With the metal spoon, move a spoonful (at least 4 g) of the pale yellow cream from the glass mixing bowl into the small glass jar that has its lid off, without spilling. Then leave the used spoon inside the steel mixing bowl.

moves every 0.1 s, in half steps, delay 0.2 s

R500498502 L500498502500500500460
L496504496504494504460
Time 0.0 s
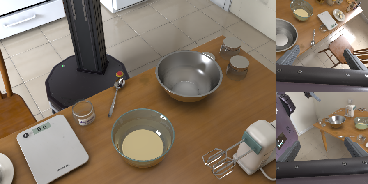C549 R375616503595530490487509401110e287635574 L503620488462566435408468521110e525617595

L490512485513486511460
L485522473520478516500
R500500502 L482528464524472520500
L478532460528466521460
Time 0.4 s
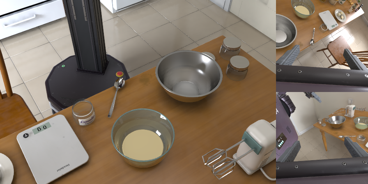C549 R375616504595530490487509401110e287635574 L501622485464569438409460508097e528615591

L478534460530464521460e529456449
L478534460528462521465e527454453
L478534462528460519500e524456441
L478534462528460519500e524456437
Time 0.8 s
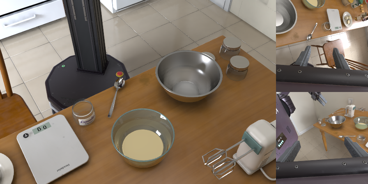C549 R375616503595530490487509401110e287635574 L496630475467577445419447474040e535606580

L478536462526460520500e519466432
L478538462526458518500
L480538462526458516500
L480540464525456514500e515510404
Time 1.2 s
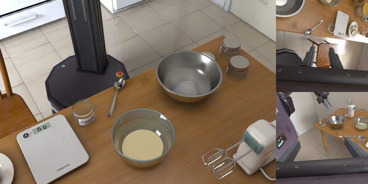C549 R375616504595530490487509401110e287635574 L491638466472584453441446440034e540599564

L481540466523456514500e507518407
L481540466523456514500
L481540468523454512500
L483534474519462508500
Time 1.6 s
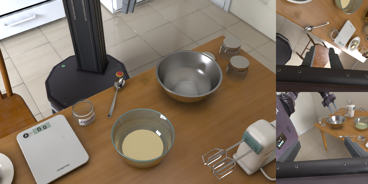C549 R375616503595530490487509401110e287635574 L487648457476589462471456415034e542602544

L490522483513476505500
L495514490508482503500
L493512493506484503500
L493514493506484503500
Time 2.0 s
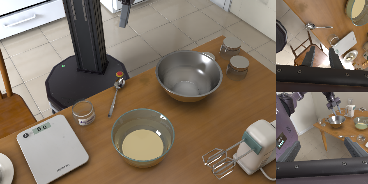C549 R375616503595530490487509401110e287635574 L484654453480592467493465407034e541604533

L493516491508484503500
L491520487510480503500
Re498500500 L490528483512474503500e488500459
L490532481515468505500e486492459
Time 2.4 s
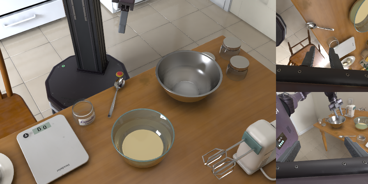C549 R375616504595530490487509401110e287635574 L482658450482594471506472404034e539607526

L489538475517456504500
L487550473520452504500
L486554477520452504500
Re498498500 L486552477518450502500e470496445
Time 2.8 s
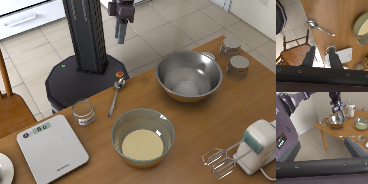C549 R375616503595530490487509401110e287635574 L479668444486597480539486409034e535606516

L488552481518450500500e467486447
L488550481516452500500e465486449
L490554485516452498500e465492451
L493556487516450496500e459490450
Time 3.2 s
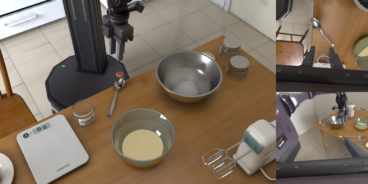C549 R375616503595530490487509401110e287636574 L477679439491599488567497426034e529604505

L493558491516450496500e457486452
L495556492514450495500e455492454
L497554494511452493500e460502460
L498554498511454493500e462516464
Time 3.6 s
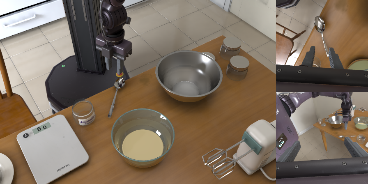C549 R375616503595530490487509401110e287635574 L476692436497600498590502456034e520602494

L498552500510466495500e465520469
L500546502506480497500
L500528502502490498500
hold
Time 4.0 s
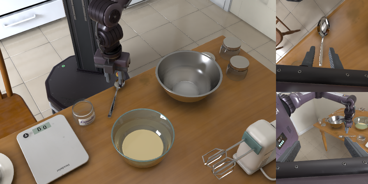C549 R375616503595530490487509401110e287635574 L475704436501600506598500481034e513606488

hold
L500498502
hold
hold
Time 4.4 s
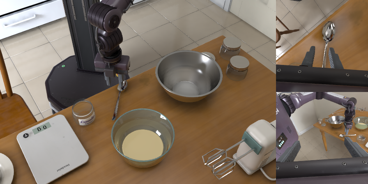C549 R375616504595530490487509401110e287635574 L475705436501600506599500483034e513606488

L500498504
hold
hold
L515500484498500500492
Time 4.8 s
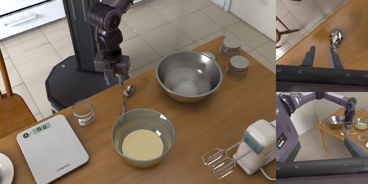C549 R375616503595530490487509401110e287635574 L475705436501600506598500483034e513606488

L529504465
L538518454500498500500
L539530452
L529544465
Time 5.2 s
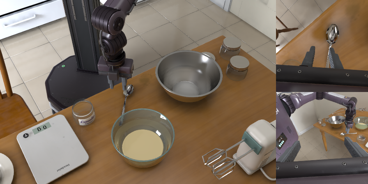C549 R375616504595530490487509401110e287635574 L481707429501600505599500483034e510607486

L516550480
L507544493
L502532500
L498516502
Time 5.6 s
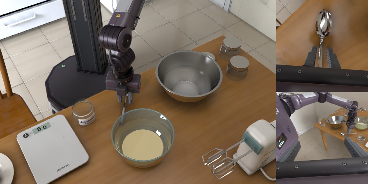C549 R375616503595530490487509401110e287635574 L485717423501600505599500484026e504613483

hold
hold
hold
L498498504500500500474
L494498505
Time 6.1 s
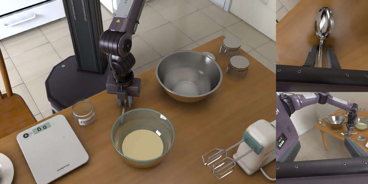C549 R375616503595530490487509401110e287635574 L485719423501600505599500484026e504614483

hold
L498498502
hold
hold
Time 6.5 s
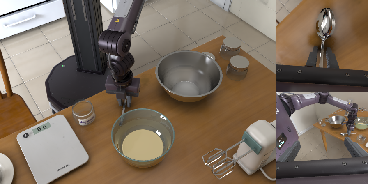C549 R375616503595530490487509401110e287635574 L484719424501600505599500484007e504614483

hold
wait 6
L501494506500508500500
L501488510500520500500
L503486510500532500500
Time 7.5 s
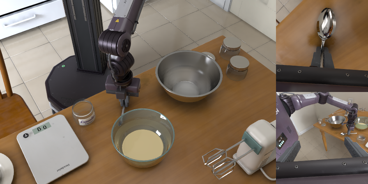C549 R375616503595530490487509401110e287635574 L484719424501600505598500481006e504614483

L503488510500540502500e500480498
L503492510500548500500e498482496
L503492506500552500500
L502494504500552500500
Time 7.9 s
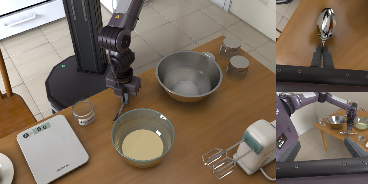C549 R375616503595530490487509401110e287635574 L485717426503600504588500453006e506610483

L504494504500552500500
L504494504500552500500e500498500
L502494502500554500500
L502496502500554500500
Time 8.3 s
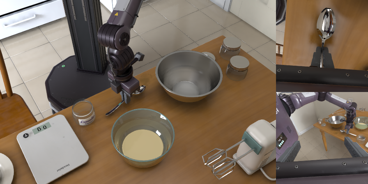C549 R375616503595530490487509401110e287635574 L485716426504600503558500419006e506608484

L502498502500552500500e498500498
L502498502500552500500
L502498502500554500500
L500498500500554500500
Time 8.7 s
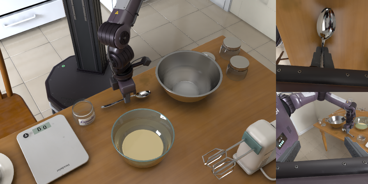C549 R375616503595530490487509401110e287635574 L486716426505600501526500403006e507608484

L498496500500552500500e502504498
L498498500500552500500
L500500500500554500500
L500498500498554500500e504502502
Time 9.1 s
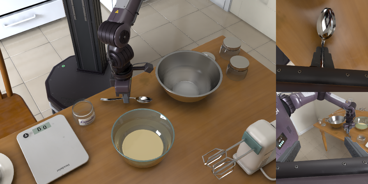C549 R375616503595530490487509401110e287636574 L486716426505600500485500401006e508607485

L498498500498552500500
L498500500500552500500e500506498
L496500500500554500500
L498502502500554500500e502506500
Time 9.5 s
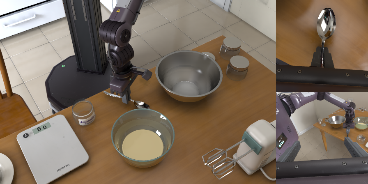C549 R375616503595530490487509401110e287635574 L485716425504600497442500418006e509607485

L496500500500554500500
L496502500500552500500
L496502500500552500500
L496506502500550500500e498510498
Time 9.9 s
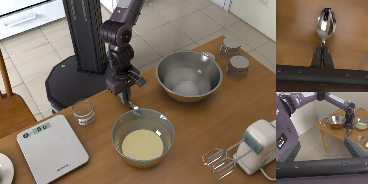C549 R375616503595530490487509401110e287636574 L484716425503600496417500444006e509607486

L496506502500546500500
L498508504500538500500
L498508502498528500500
L498506502498514500500
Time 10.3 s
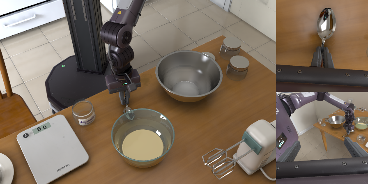C549 R375616503595530490487509401110e287635574 L484718425501600495403500476006e509608486

hold
L500498502
hold
L500498502500500500518
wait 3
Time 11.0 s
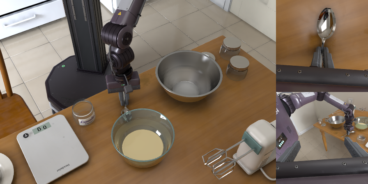C549 R375616503595530490487509401110e287635574 L484719425501600494402500482006e509608486

hold
hold
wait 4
L500498502498500500500
L500498502490500497500
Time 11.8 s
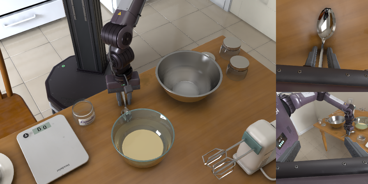C549 R375616503595530490487509401110e287635574 L483719425501600494402500482024e509608486

L500496502478500496500e532506523
L502492502467500495500e548512537
L502490502461500494500e548508541
L500490500457500492500e540508538
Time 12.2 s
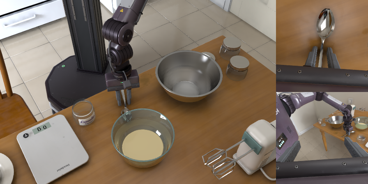C549 R375616503595530490487509401110e287636574 L484719425504598479402500482024e516609491

L498492500453500493500
L498496502453500493500e534522539
L500496502455500492500
L502496502455500490500e519530528
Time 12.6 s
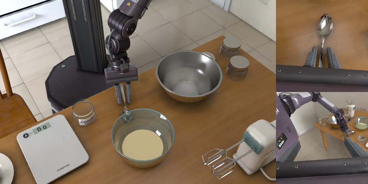C549 R375616503595530490487509401110e287635574 L483717425510582444402500482024e525612500

L500496500453500491500e512538523
L500500502457500492500e501538510
L502500502461500494500e487540493
L502500500467500495500e483538490
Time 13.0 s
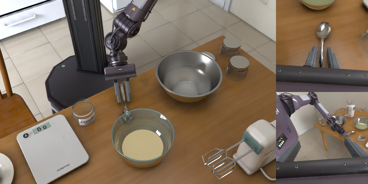C549 R375616504595530490487509401110e287635574 L483717425514562423402500482024e528619505

L500498500476500496500
L500498500486500497500e487522491
hold
hold
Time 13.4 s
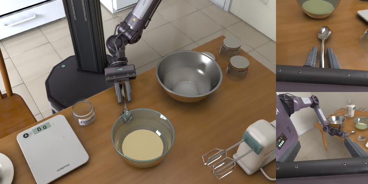C549 R375616503595530490487509401110e287635574 L484717425516547413402500482024e525626503

hold
L498498502500500500476
hold
L498498500
Le500508504
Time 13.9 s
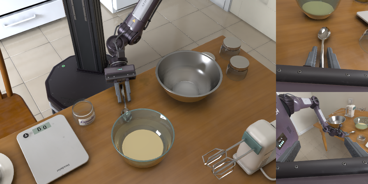C549 R375616503595530490487509401110e287635574 L484717425516547413402500482024e525626503

hold
hold
hold
hold
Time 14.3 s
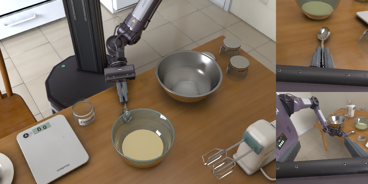C549 R375616503595530490487509401110e287635574 L483717425516547413402500482006e525627504

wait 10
L500486502
L500472502
L500456500
L500442498
L503426494
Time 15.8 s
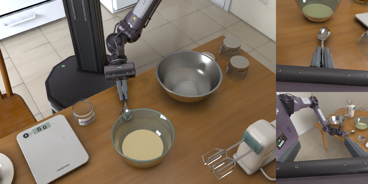C549 R375616503595530490487509401110e287635574 L483712425516547413402500482006e527624506

L507414487
L510408475
L514406462
L521418444502500502500
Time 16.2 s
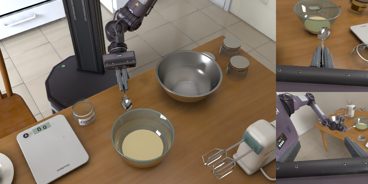C549 R375616504595530490487509401110e287635574 L485694421516547413402500482006e534617514

L527434427504500502500
L534460414506500501500
L533484412508500501500e480492456
L530502421510500501500
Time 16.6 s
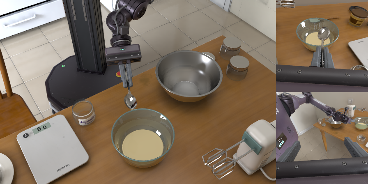C549 R375616503595530490487509401110e287635574 L491680405516550415402500482006e534613515

L527514431510500501500
L521522450510500501500
L513522467508500501500
L506512483504500502500
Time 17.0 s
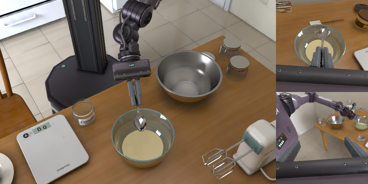C549 R375616503595530490487509401110e287635574 L497683389515557419402500482006e529613505

hold
L500498504500500500500
hold
L498500502502500498500
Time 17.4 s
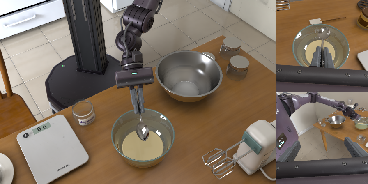C549 R375616503595530490487509401110e287635574 L498685387515559420402500482006e527614503

L500504500507498485500
L504506500513498473500
L502514502527500471500
L501520506542500478500
